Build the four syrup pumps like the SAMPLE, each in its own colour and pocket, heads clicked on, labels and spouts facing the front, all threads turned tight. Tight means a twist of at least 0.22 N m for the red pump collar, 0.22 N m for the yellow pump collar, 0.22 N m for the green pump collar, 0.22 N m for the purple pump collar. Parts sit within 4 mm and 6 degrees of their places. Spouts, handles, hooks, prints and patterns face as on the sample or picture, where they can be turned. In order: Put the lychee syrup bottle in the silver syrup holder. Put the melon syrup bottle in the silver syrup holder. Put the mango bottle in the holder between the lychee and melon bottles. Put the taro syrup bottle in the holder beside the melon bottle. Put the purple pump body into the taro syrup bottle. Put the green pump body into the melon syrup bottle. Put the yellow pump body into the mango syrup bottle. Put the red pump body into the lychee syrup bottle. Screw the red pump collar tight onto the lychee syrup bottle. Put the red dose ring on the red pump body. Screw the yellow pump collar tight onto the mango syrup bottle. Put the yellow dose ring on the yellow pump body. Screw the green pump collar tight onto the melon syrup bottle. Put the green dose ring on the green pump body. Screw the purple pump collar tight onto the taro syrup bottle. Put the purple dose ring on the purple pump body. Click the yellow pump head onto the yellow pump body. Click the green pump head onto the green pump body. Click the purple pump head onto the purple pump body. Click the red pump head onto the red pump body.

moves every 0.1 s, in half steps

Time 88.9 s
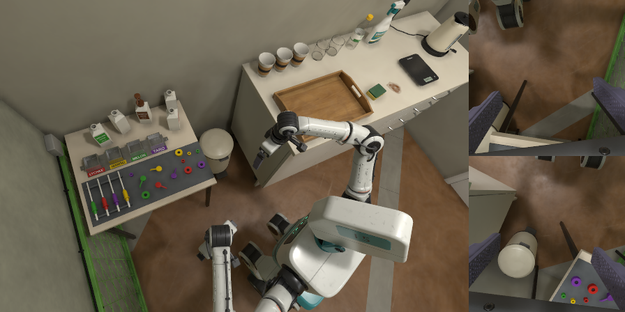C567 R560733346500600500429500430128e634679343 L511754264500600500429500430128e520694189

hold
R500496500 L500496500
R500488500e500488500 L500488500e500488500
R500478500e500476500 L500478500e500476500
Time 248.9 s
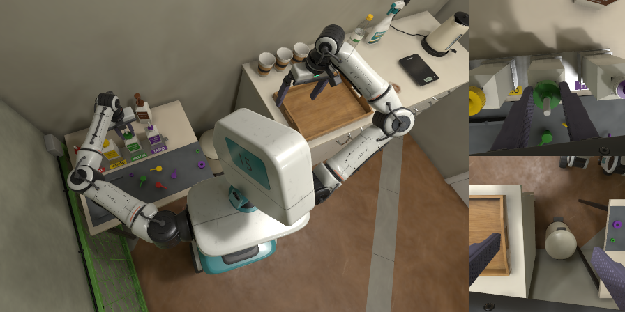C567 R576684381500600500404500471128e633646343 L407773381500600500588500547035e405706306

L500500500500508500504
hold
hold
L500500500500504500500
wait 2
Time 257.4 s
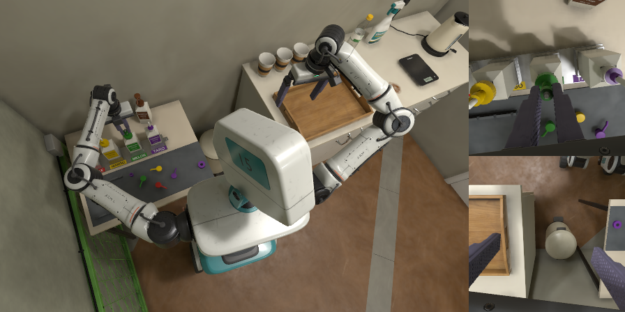C567 R576684381500600500404500471128e633646343 L407763381500600500590500544017e405702306

L500518500
L500512500
hold
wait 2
L500500500500500500513
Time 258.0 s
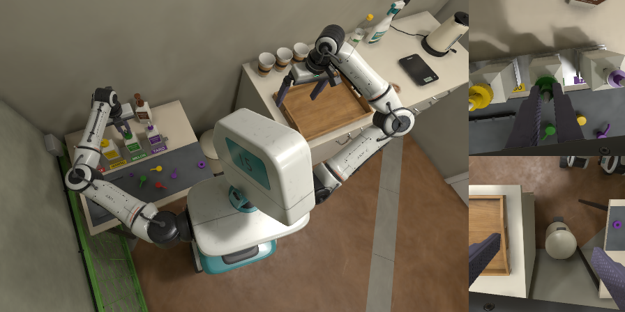C567 R576684381500600500404500471128e633646343 L407766381500600500590500544017e405703306

hold
hold
hold
L500496500
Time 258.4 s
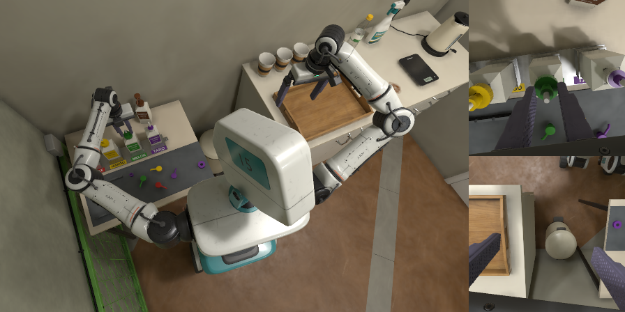C567 R576684381500600500404500471128e633646343 L407766381500600500590500544030e405703306

L500472500
L502446501500496500522
L511436497500480500500
L529440492500462500500e497470501
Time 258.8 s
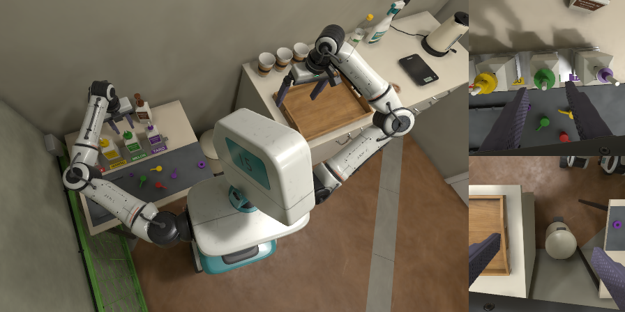C567 R576684381500600500404500471128e633646343 L409755381500600500584500554052e405700307

L558466486500448500500e498486496
L584496482500438500500e498502496
L601524478498430499500e502516501
L606542477498424499500
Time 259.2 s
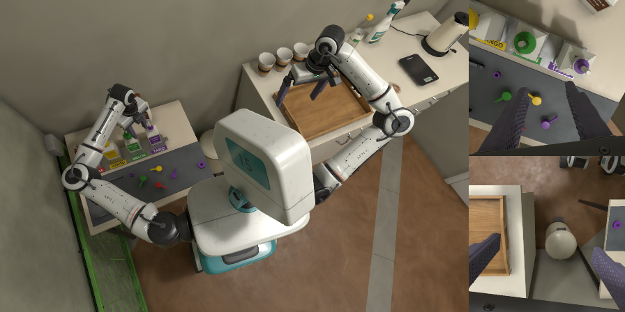C567 R576684381500600500404500471128e633647343 L428755377500600500549500587052e405699306

L606554477500422500500
L605562476499420497500
L604564477499420497500
L604566477498420499500
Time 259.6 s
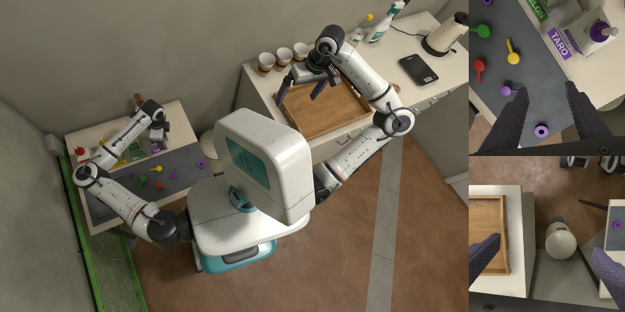C567 R576684381500600500404500471128e633646343 L452769371500600500491500600052e408707310

L601568478500420500500
L598568479501422498500e535540531
L596570477501422498500
L595572479501420498500
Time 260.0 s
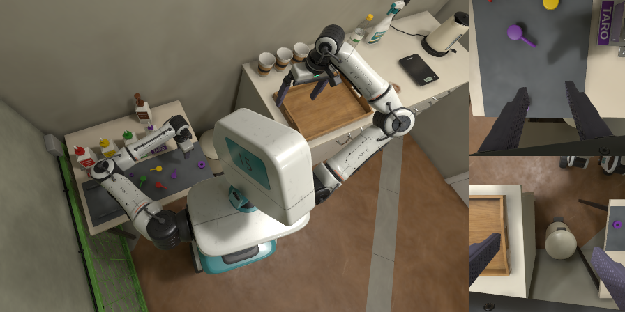C567 R576684381500600500404500471128e633646343 L474784367499600500437499577052e416717317

L595572479498422499500
L589568482498426499500
L569554484501440498500
L545538488501458498500
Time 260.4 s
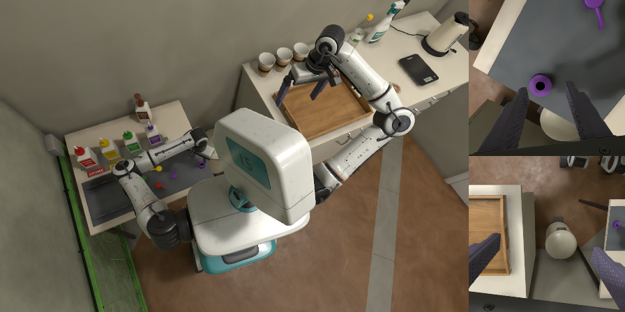C567 R576684381500600500404500471128e633646343 L491798363500600500407500537052e427729322

L522518495501480498500
L507504500
L500500500500500500500
hold
L500504500
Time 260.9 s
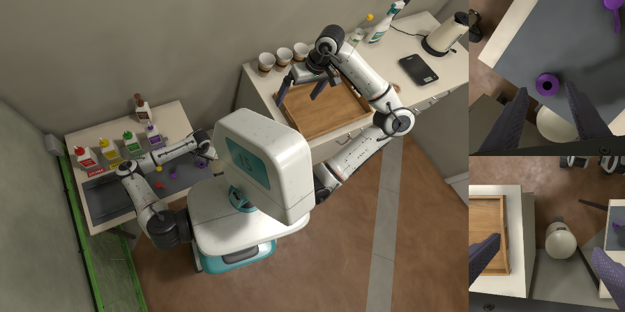C567 R576684381500600500404500471128e633646343 L493799362500600500405500532052e429731322

L499524502
L500544500
L498546499
L500536500500500500477
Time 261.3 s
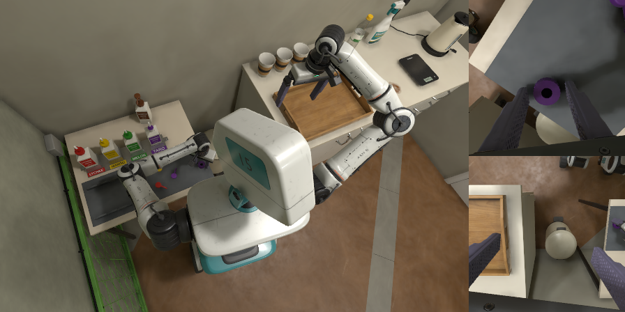C567 R576684381500600500404500471128e633646343 L492808362500600500405500532052e431734321

L500520500
hold
hold
hold
hold
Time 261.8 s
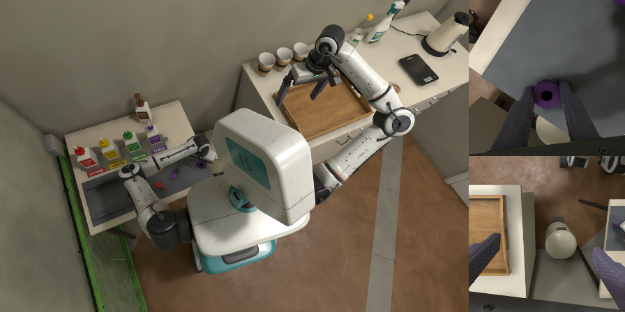C567 R576684381500600500404500471128e633646343 L492809362500600500405500532036e431735320

L500496500500498500492
L500476500500496500500
L500450500500490500500
L502428501500466500500e493476512
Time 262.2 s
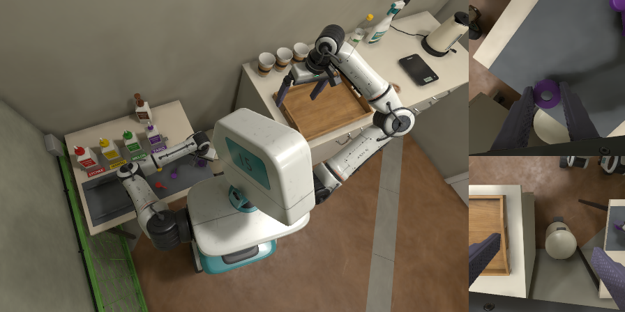C567 R576684381500600500404500471128e633646343 L493802362500600500403500525036e430734321

L500412500500442500500e494474513
L497404501500432500500
L493404503497428501500e496464518
L486410508497428501500e485436524
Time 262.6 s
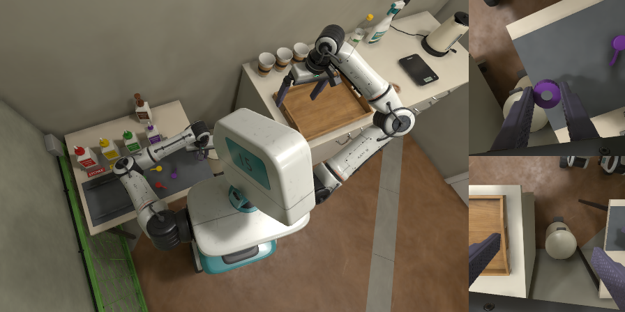C567 R576684381500600500404500471128e634646343 L492781363500600500404500473036e429727324

L473416514500430500500e475424517
L452432524500430500500e464430501
L432446533498428499500e464452487
L422456539498428499500e468470480
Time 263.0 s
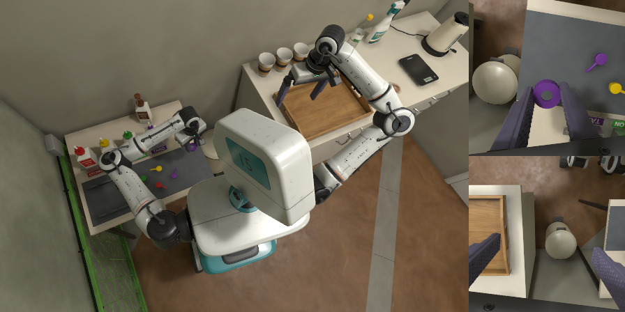C567 R576684381500600500404500471128e633646343 L480766369500600500432500427036e422713324

L419464539500428500500e472478480
L419466539502428501500
L418466541501428503500e480468487
L418466541499428502500e480456487
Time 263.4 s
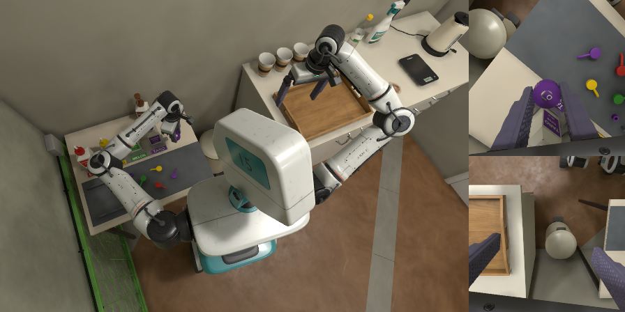C567 R576684381500600500404500471128e633646343 L461758378500600499481499402036e416707321

L418464541500428500500
L418466541502430501500
L418468541502430501500
L418472541501430503500
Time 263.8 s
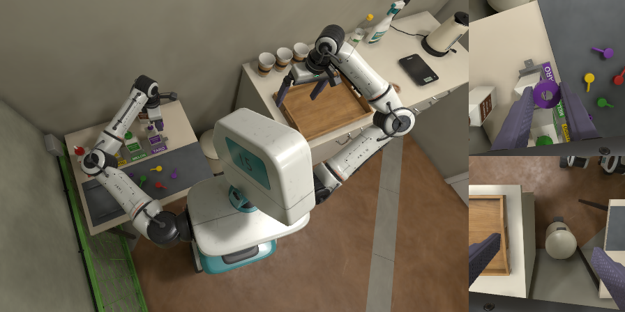C567 R576684381500600500404500471128e634646343 L443751387501600500536499407036e414701319

L423480537501434503500
L442496530502450501500
L461508521502466501500
L479510511501482503500
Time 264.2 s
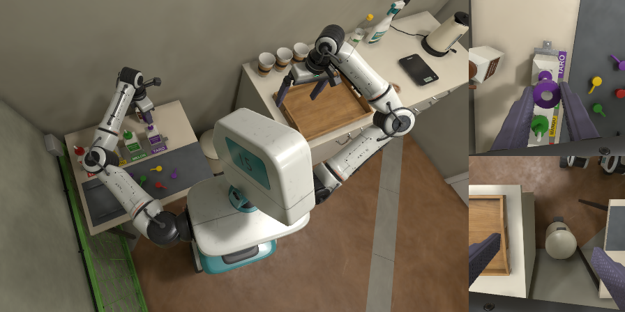C567 R576684381500600500404500471128e634646343 L431750392500600500566500425036e415700321

hold
hold
hold
L500524500
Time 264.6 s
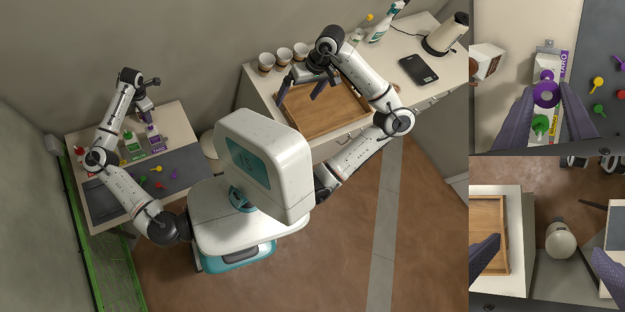C567 R576684381500600500404500471128e634646343 L431751393500600500566500425036e415700321

L500550500e495518490
L498568499e495524490
L500572500
L500558500
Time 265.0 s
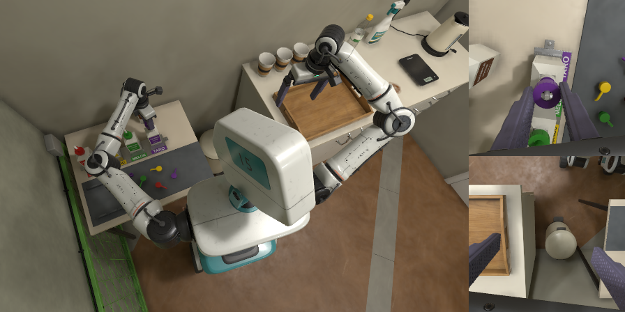C567 R576684381500600500404500471128e634646343 L431766392500600499566500425036e415705320

L500538500
L500528500
L500524500
L500514500
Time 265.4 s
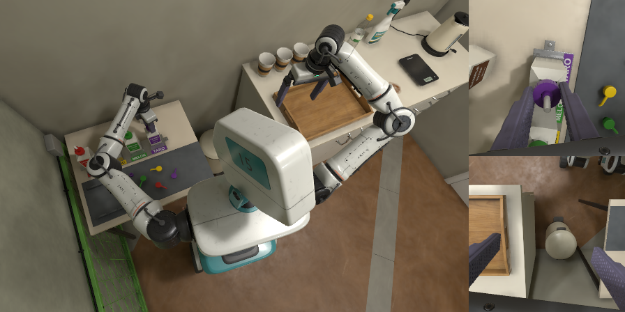C567 R576684381500600500404500471128e634646343 L431771392500600500566500425036e415709319

L500504500
hold
hold
L500504500500548500500
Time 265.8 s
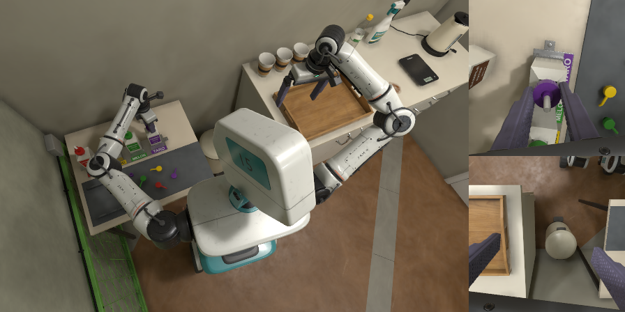C567 R576684381500600500404500471128e634646343 L431771392500600500562500422036e415709319

L500504500500598500500
L500504500500616500500e497490501
L500504500500616500500
L500504500500616500500
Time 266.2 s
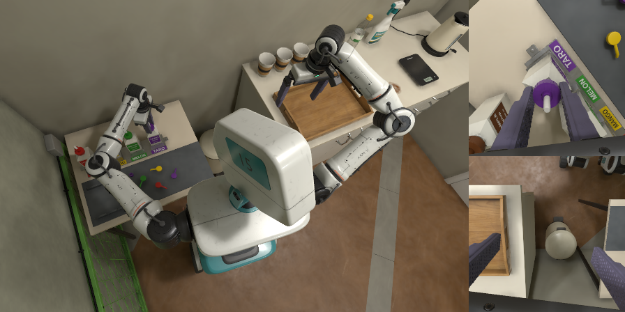C567 R576684381500600500404500471128e634646343 L431772392500600500481500402036e415707319

L500504500500618500500
L500504500500618500500
L500504500500618500500e498492499
L500504500500616500500
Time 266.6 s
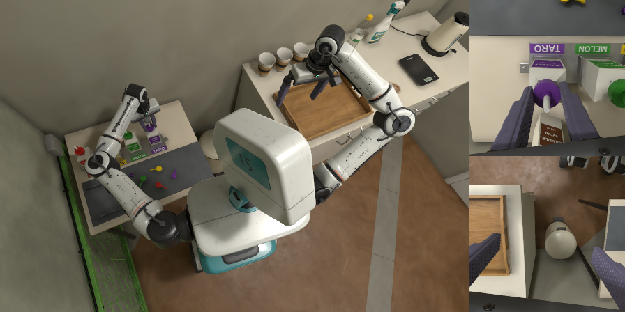C567 R576684381500600500404500471128e634646343 L431772392500600500412500453036e415706319

L500504500500616500500
L500504500500618500500
L500504500500618500500e498494499
L500504500500616500500
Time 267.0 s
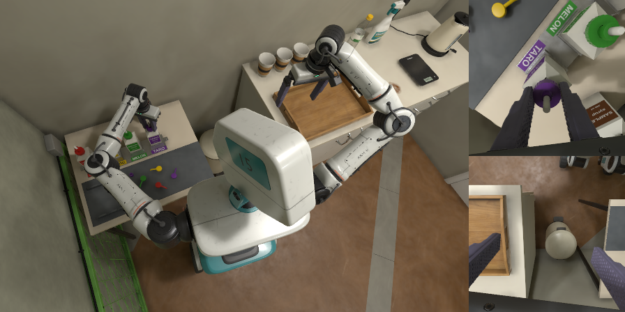C567 R576684381500600500404500471128e634646343 L431772392500600500408500538036e415705319

L500504500500616500500
L500504500500618500500e498494499
L500504500500618500500
L500504500500618500500
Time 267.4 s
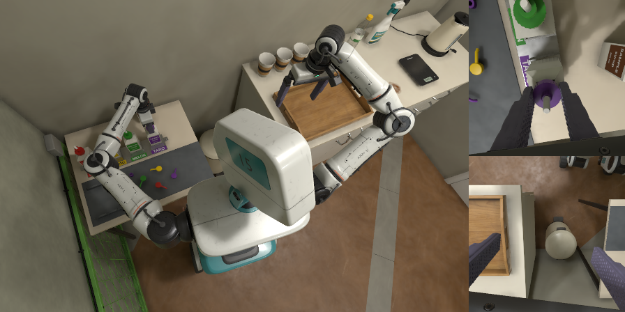C567 R576684381500600500404500471128e633646343 L431772392500600500471500596036e414704319

L500504500500618500500
L500504500500616500500e498492499
L500504500500616500500
L500504500500618500500
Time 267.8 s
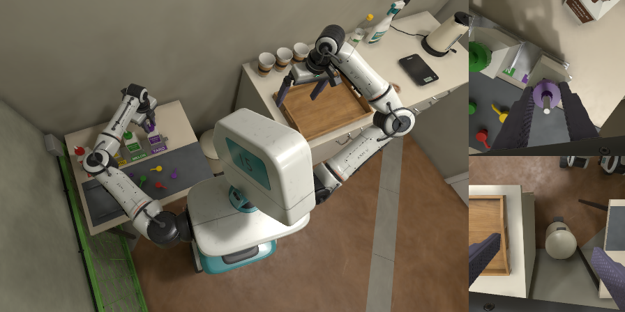C567 R576684381500600500404500471128e633646343 L431772392500600500556500583036e414703319

L500504500500618500500
L500504500500616500500
L500504500500608500514e498494499
L500504500500568500500
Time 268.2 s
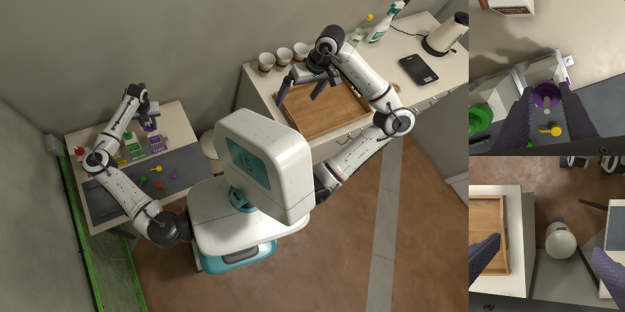C567 R576684381500600500404500471128e633646343 L431772392500600500598500517036e414703319

L500504500500524500500
hold
L500500500500502500500
hold
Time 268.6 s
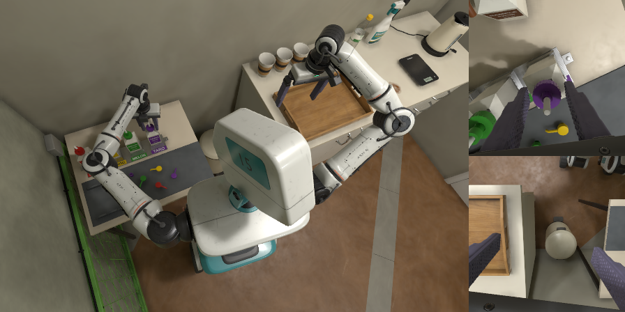C567 R576684381500600500404500471128e633646343 L431773392500600500599500512050e414703319

hold
hold
L500500500500450500500
L500500500500400500500
L500500500500384500500
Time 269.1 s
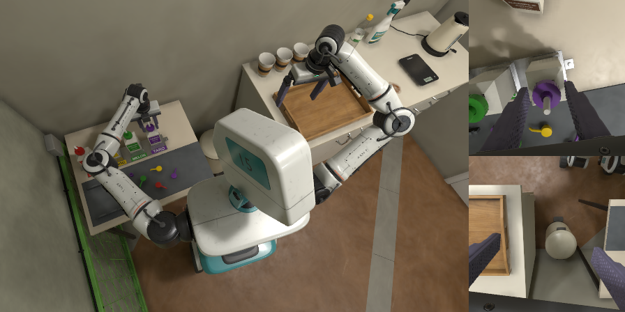C567 R576684381500600500404500471128e633646343 L431773392500600500588500547050e414703319

L500500500500382500500e500500500
L501500498500382500500
L500500500500382500500
L500500500500382500500
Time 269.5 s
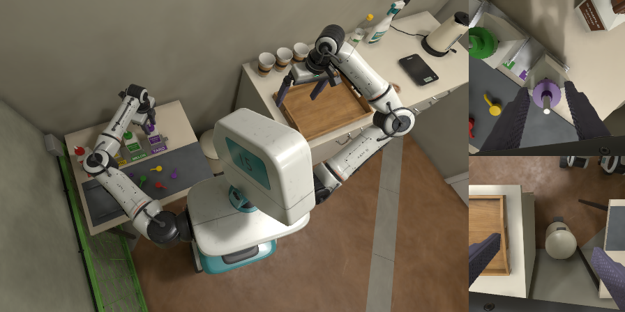C567 R576684381500600500404500471128e633646343 L431772392500600500518500598050e414704319

L500502500500382500500e500500500
L500500500500384500500
L500498500500384500500
L500500500500382500500
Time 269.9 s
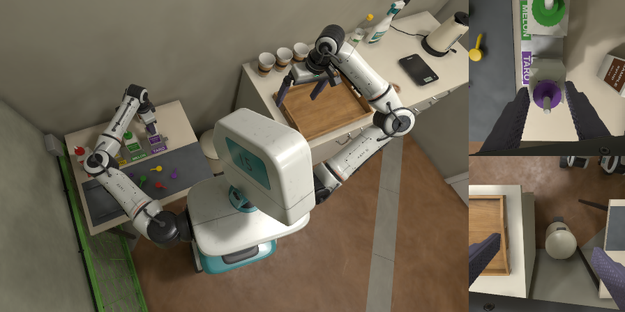C567 R576684381500600500404500471128e633646343 L431772392500600500434500575050e414705319

L500502500500382500500e500500500
L500500500500382500500
L500498500500382500500
L500500500500384500500
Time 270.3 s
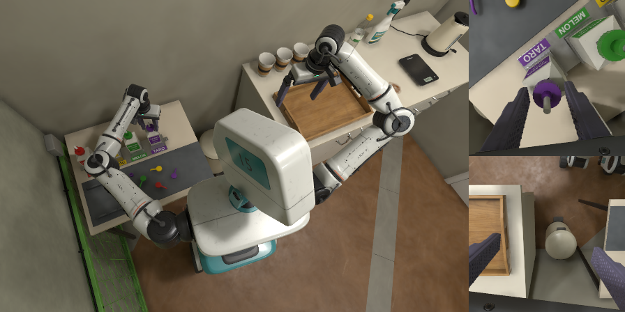C567 R576684381500600500404500471128e633646343 L431772392500600500400500495050e415706319

L500502500500384500500e502502501
L500502500501382498500
L500500500501382498500
L501500498500382500500
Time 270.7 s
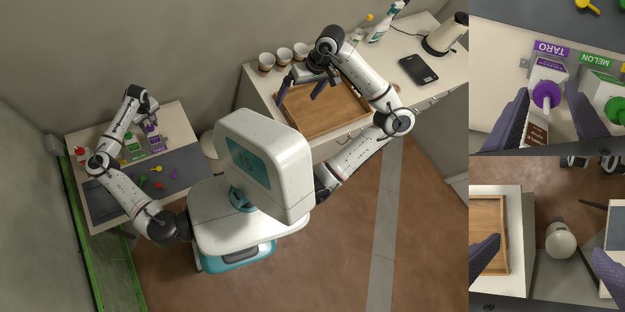C567 R576684381500600500404500471128e634646343 L431773392500600500442500419050e415707319

L500500500500382500500e500502500
L500500500500384500500
L500500500500392500479
L502500501500432500500
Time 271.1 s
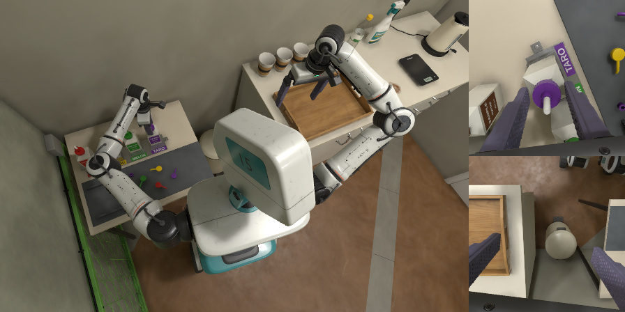C567 R576684381500600500404500471128e634646343 L431773392500600500525500403050e415708319

L500500500500476500500
hold
L500500500500510500500
L500500500500550500500
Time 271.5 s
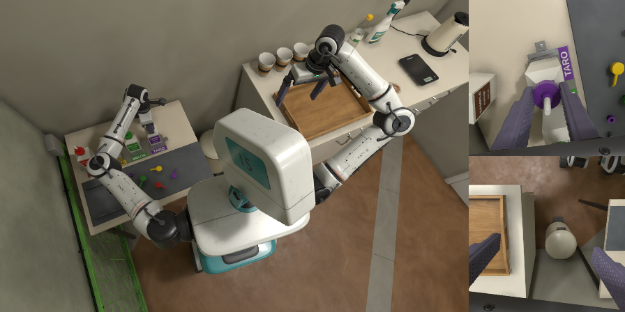C567 R576684381500600500404500471128e634646343 L431773392500600500532500405036e415709319

L500500500500590500493e497490498
L500500500500610500500
L500500500500614500500
L500500500500614500500
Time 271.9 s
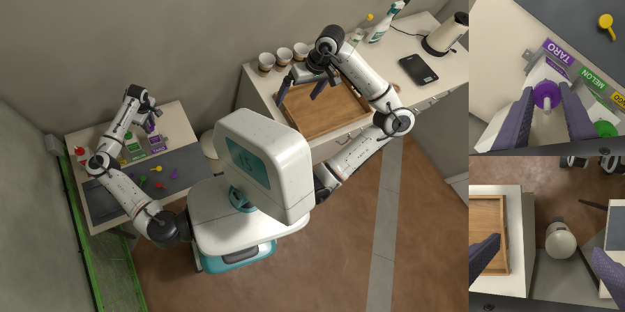C567 R576684381500600500404500471128e634646343 L431773392500600500457500410036e415707319

L500500500500614500500
L500500500500614500500e499492502
L500500500500612500500
L500500500498612499500
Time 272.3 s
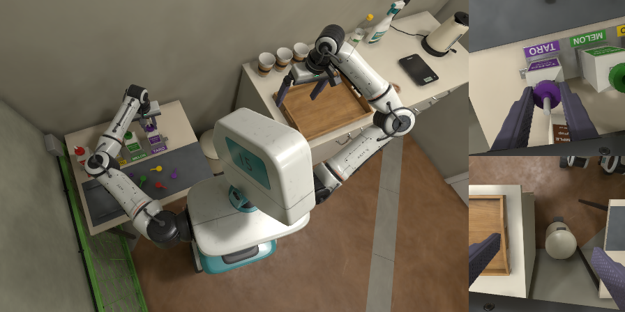C567 R576684381500600500404500471128e634646343 L431773392500600500404500474036e414706319

L500500500498614499500e501492503
L500500500500614500500
L501500498500614500500
L501500498500614500500
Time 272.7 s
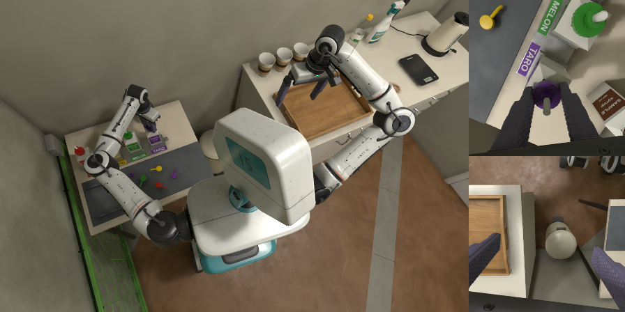C567 R576684381500600500404500471128e634646343 L431773392500600500418500557036e414705319

L500500500500614500500e499492502
L500500500498614499500
L500500500498614499500
L501500498500614500500
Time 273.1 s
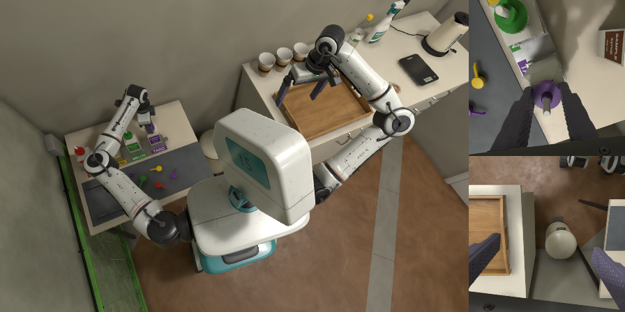C567 R576684381500600500404500471128e633646343 L431773393500600500491500600036e414704319

L501500498500614500500e498492499
L500500500500614500500
L500500500500612500500
L500500500500612500500
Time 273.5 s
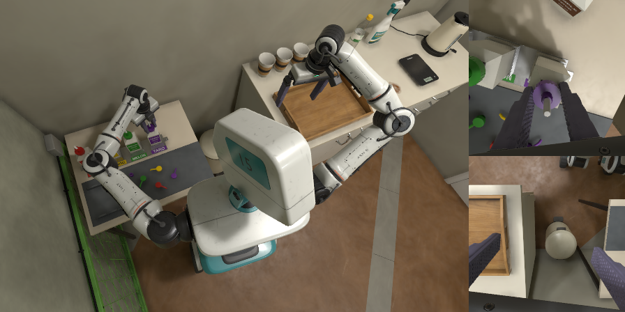C567 R576684381500600500404500471128e633646343 L431773392500600500569500572036e414704319

L500500500500608500500
L500500500500570500500
hold
L500500500500506500492
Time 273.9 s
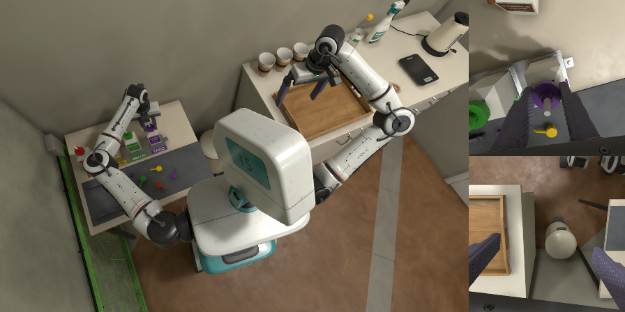C567 R576684381500600500404500471128e633646343 L431773392500600500595500530036e414704319

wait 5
L501500498500502500514
hold
hold
hold
